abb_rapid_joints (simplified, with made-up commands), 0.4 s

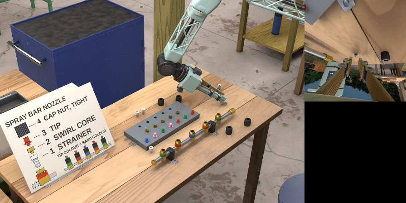R joints 5 68 86 -12 79 -6, 619 -126 52, -80 -13 -59, 16 -99 0, 27. Torso joints 249. Base. Camera 890 1667 1248, 3 -82 -57, -100 -4 0
MoveAbsJ [5.5,68.2,86.4,-12.0,78.8,-6.3], v10, fine, tool0;
g_MoveTo 27.3;
Set_torso [249.2];
Set_base [0.0,0.0,0.0];

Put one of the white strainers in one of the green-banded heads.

MoveAbsJ [5.4,68.7,86.1,-12.0,78.5,-6.1], v20, fine, tool0;
Set_base [0.1,0.2,0.0];
